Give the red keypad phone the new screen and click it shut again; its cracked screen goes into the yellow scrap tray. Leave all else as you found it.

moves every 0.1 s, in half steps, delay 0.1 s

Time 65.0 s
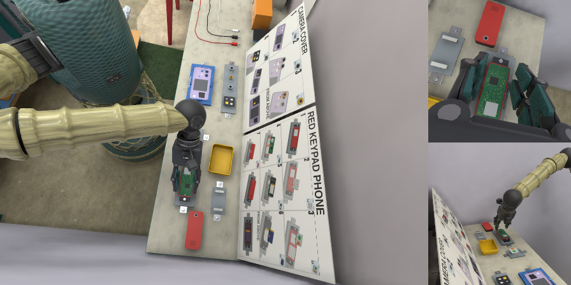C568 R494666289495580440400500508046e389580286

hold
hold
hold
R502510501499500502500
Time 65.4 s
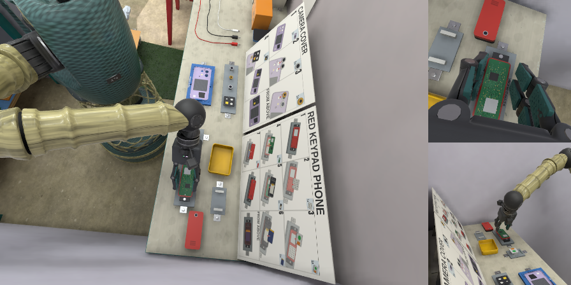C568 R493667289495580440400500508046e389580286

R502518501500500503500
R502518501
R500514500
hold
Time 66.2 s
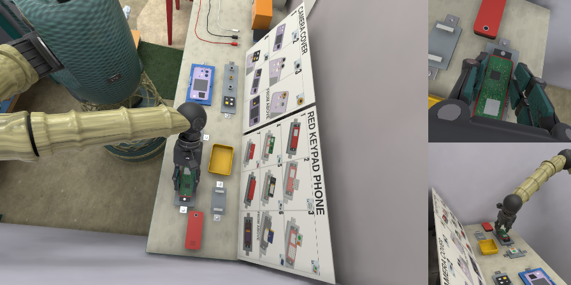C568 R494670289494580440400499508040e391582285

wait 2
R500496500
R500494500
R499488502
R499482502
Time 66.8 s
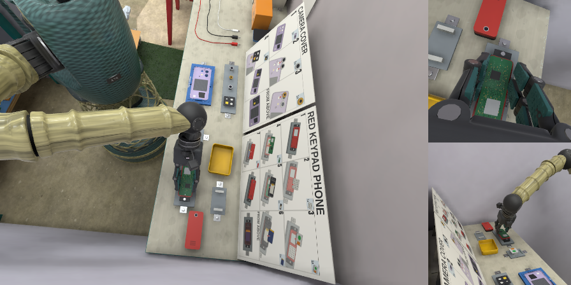C568 R494670289494580440400499508040e390581286

R500476500
R500476500
R502484501
hold
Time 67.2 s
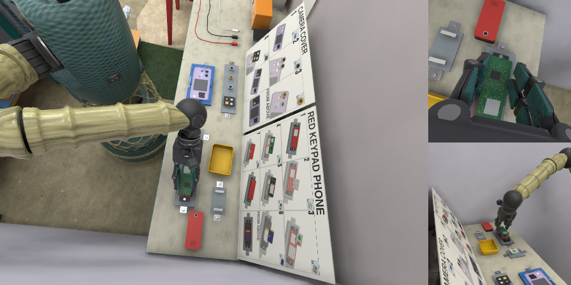C568 R494665289494580440400499508040e389579286

hold
hold
R518490489
R541482477
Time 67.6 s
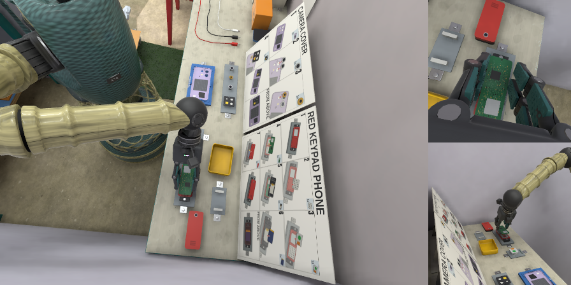C568 R494664289494580440400499508040e390579287

R567486462
R584496451
R592504445e566534509
R588512447e566538509
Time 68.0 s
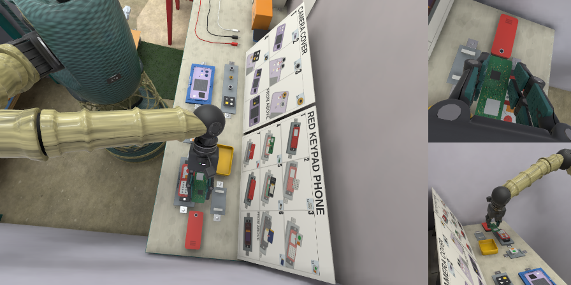C568 R510662280493580441400498509040e402585289

R560534464e550538503
R531556482e531536495
R511550493e516526493
R501532498498500499500
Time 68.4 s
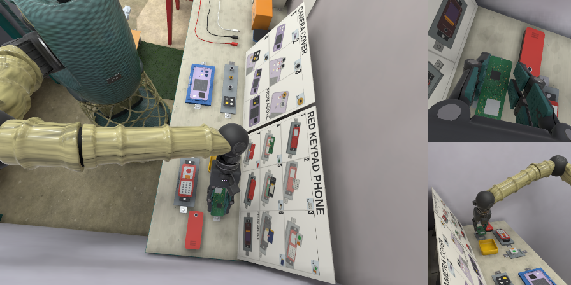C568 R521671273494580440400499508040e410592289

R499514502
R500504500500500500510
R500500500500500500508
hold
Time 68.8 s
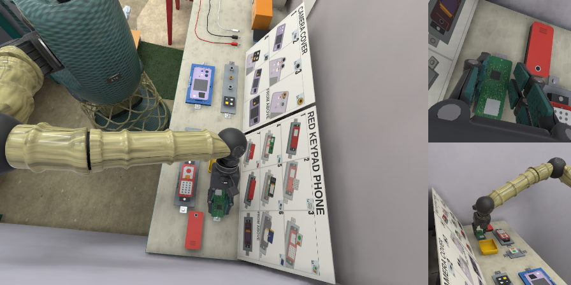C568 R521674273494580440400499509050e411593289

hold
R500494500
R499474502
R493452508500500500494
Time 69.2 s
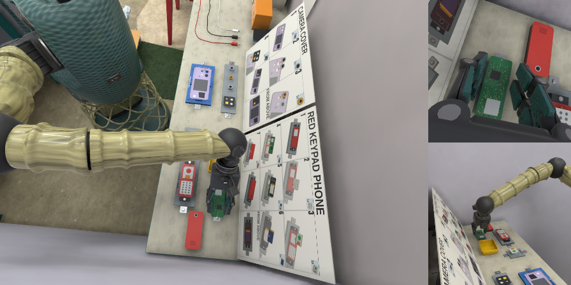C568 R521673273494580440400499509048e410592289

R470454529
R443470551
R428484562
R423494568502500501500
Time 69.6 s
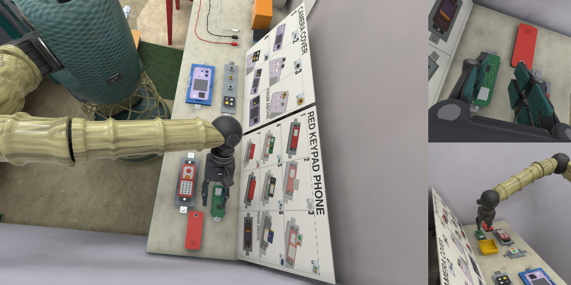C568 R512665280495579440400500508042e401584289

R424500570
R430502563e458482493
R448512545
R469518526503502500500
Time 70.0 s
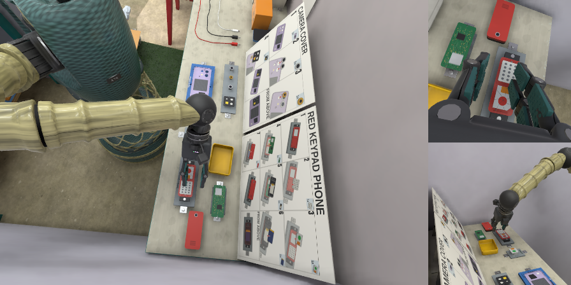C568 R497664295495579440400500508042e393579288

R488514514
R496504505502500501500
hold
hold
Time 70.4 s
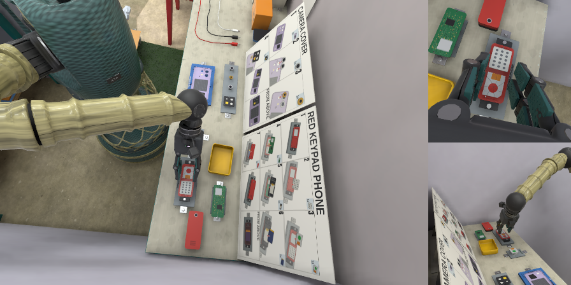C568 R494667297495580440400499508042e392579288

R502512501
R502522501
R501520498
R500514500
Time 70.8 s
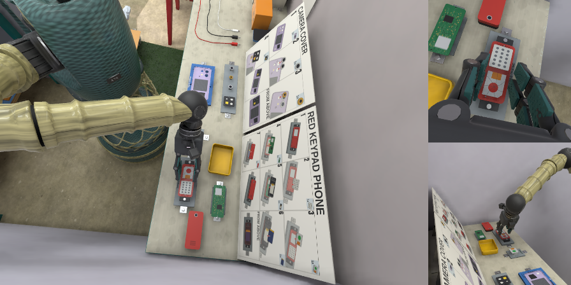C568 R494670297495580441400499508042e393581287

hold
hold
R500502500502500501487
hold
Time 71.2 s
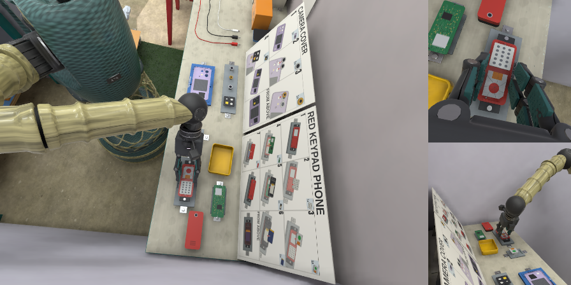C568 R494671297495580440400499508042e394581287

hold
hold
hold
R500500500
R500496500
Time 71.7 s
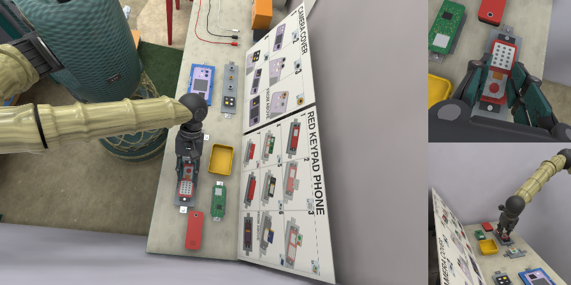C568 R494671297494581441400499508033e394581287

R500490500
R499482502
R499476502
R500476500
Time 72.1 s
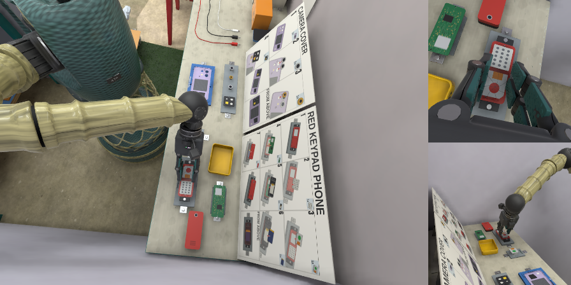C568 R494667297494581441400499508033e393580288

R500484500
hold
hold
hold
R522480511500502500500
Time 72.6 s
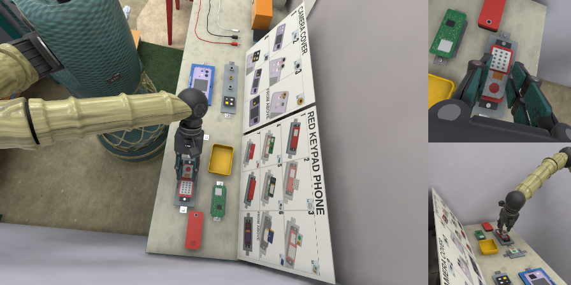C568 R494665297494581441400499508033e392579288

R547464522500504500500
R575472535497508500500
R593492543498510499500
R600502544500508500500e600522546
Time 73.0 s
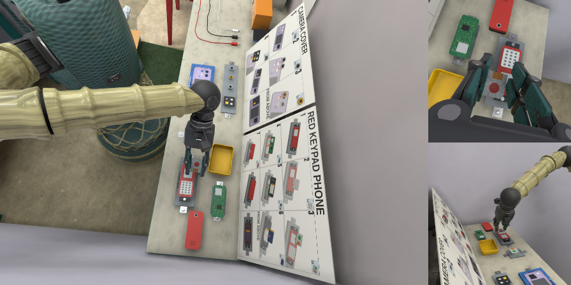C568 R506660302491580441401499513033e407578297

R594506541498508499500
R568518532498506499500
R538530520
R515522507
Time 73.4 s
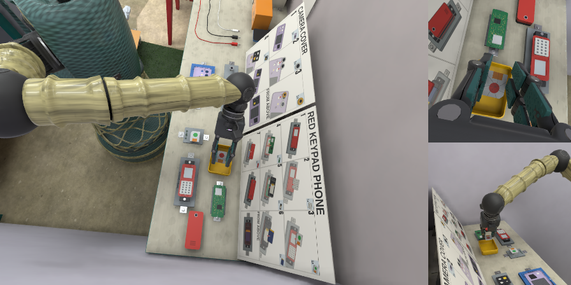C568 R524663310487580442402498519033e423583304

hold
R500498500
hold
R498502499
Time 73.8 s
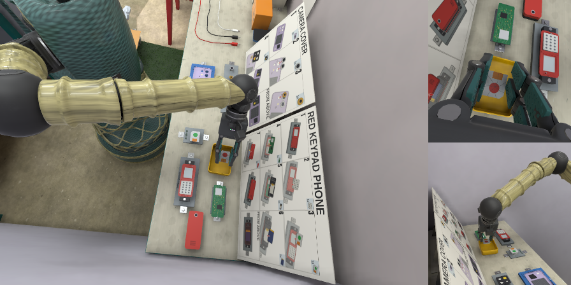C568 R525665311488580441402499518033e424584304

R492514503500498500500
R488526508500496500500
R492536506
R499538502
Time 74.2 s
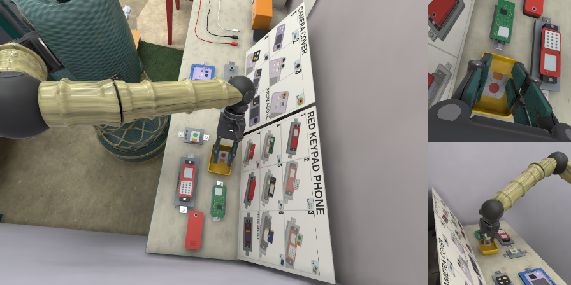C568 R523669311489580441401499516033e423585303

R500530500
R499520502
hold
R500502500500500500510
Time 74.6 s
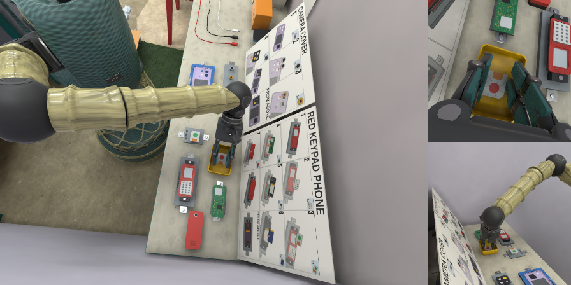C568 R523675312489580441401499516033e425587303

R500500500500500500506
hold
hold
R500494500
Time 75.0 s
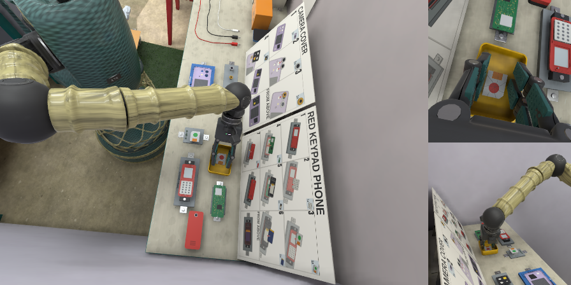C568 R523675312489580441401499516039e425587303

R500474500
R496452505501500498504
R476446522501498498500
R452454541500496500500
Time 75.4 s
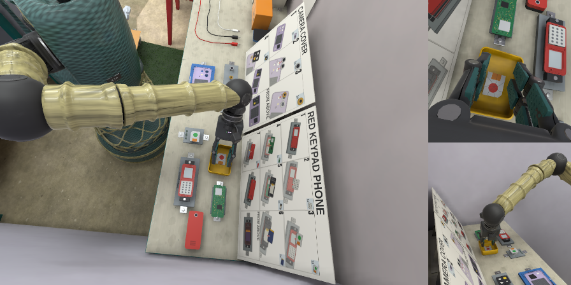C568 R522668312490581442401499516043e421583303

R435472555502494501500e457468492
R425492562503492500500e458476488
R427506564503492500500
R434514559503494500500
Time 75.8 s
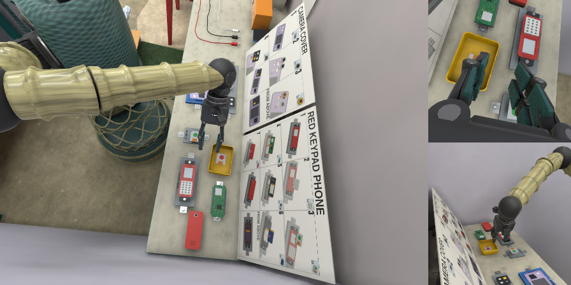C568 R508664325494581442401500510043e412576302

R456526539
R479532516
R493524505
R499508504502500501500
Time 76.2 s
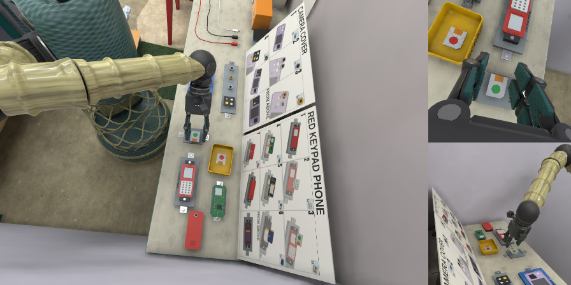C568 R499669332495582442400500508043e411576301

hold
hold
R497510500
R493518499
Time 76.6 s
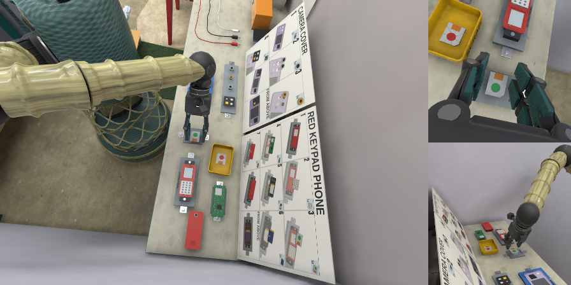C568 R499669332495582443400500508043e411576301

R496518499
R498512499
R499506502
hold
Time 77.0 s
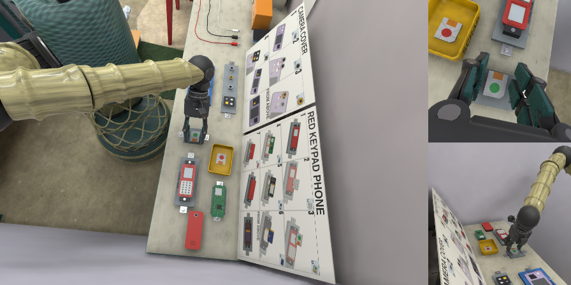C568 R498673332495582443400500508043e412577301

hold
R500500500499500502486
hold
hold
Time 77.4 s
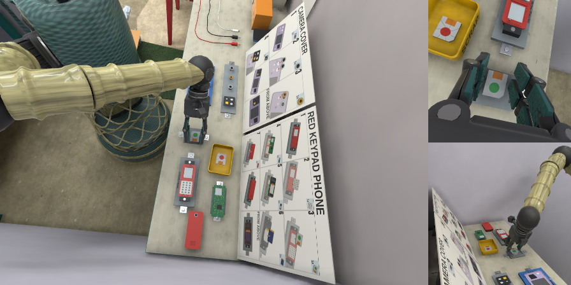C568 R498673332494581442400499508033e412577301

hold
R500496500
R501478498
R499460492e480490493
R495462459
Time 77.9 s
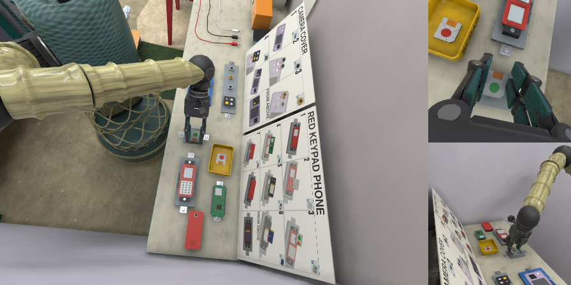C568 R499670331494581442400499508033e410576301

R490474423
R487488402
R486496396
R488500397
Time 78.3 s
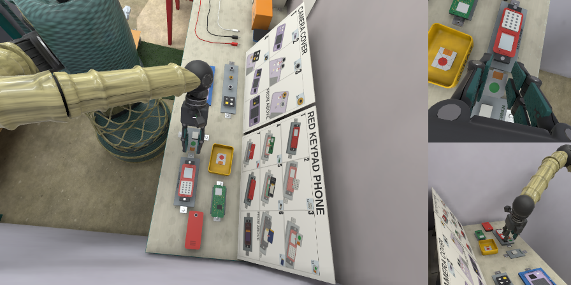C568 R496665314494582443400499508033e398577293

R490504407500500500500
R492516438
R496528470
R501520490
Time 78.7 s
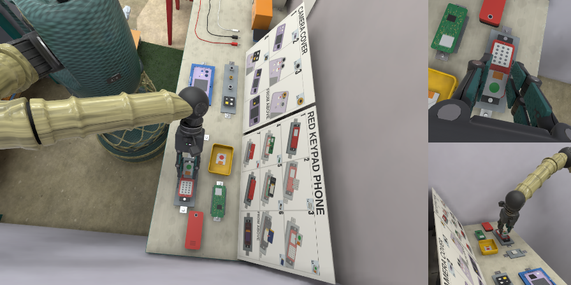C568 R494667297494582443400499509033e392580287

hold
R499500502
hold
hold
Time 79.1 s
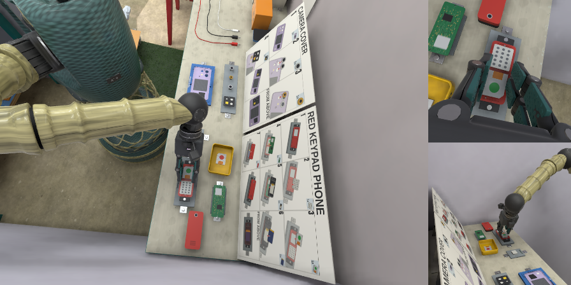C568 R494669296494582443400499508033e392581287

R500502503
R500504503e501508496
R500506503
R500506500
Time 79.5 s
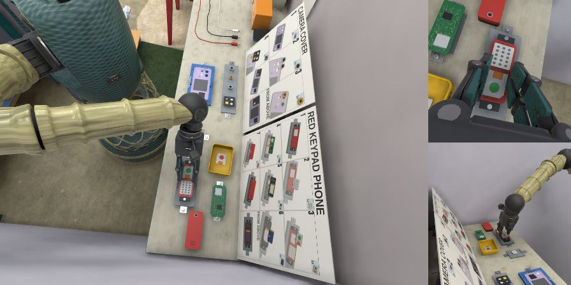C568 R494670297494582443400499508033e393582286

R500504500
R499504502
hold
hold
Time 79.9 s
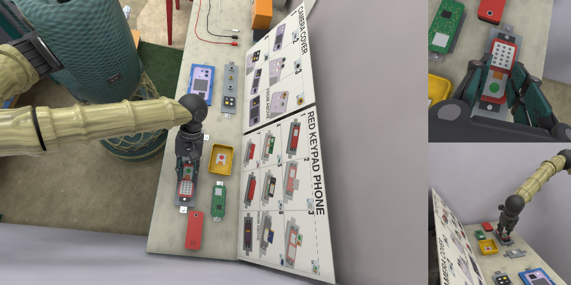C568 R494671297495582443400499508033e393582286

R500502500500500500510
hold
hold
hold
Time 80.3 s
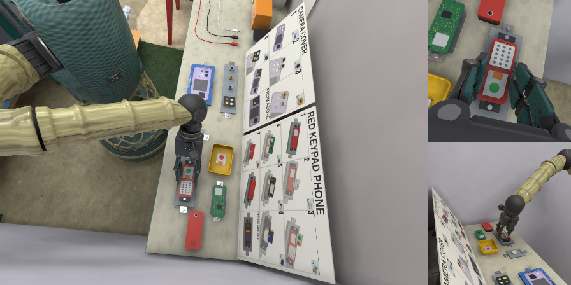C568 R494671297495582443400499508043e393582286

R503488500500500500503
R507466495
R524460478
R552476455499500502500
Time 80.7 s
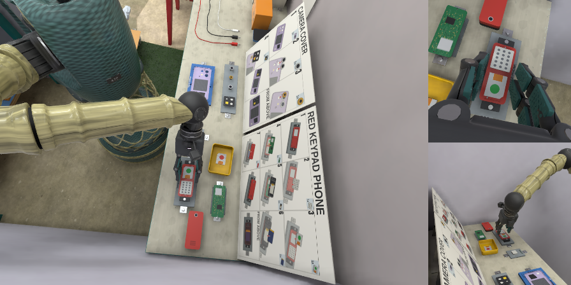C568 R496665295495582443400500508046e392580287

R573494436496500502500
R580500432
R576502433496500499500
R572506435e550534503
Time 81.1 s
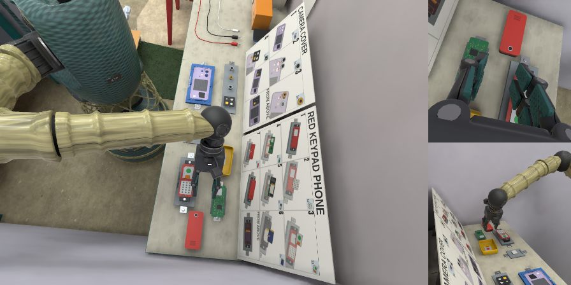C568 R513665280493581441400498509046e403585289

R559518450496498499500e541534501
R532530472
R513526490
R504512498
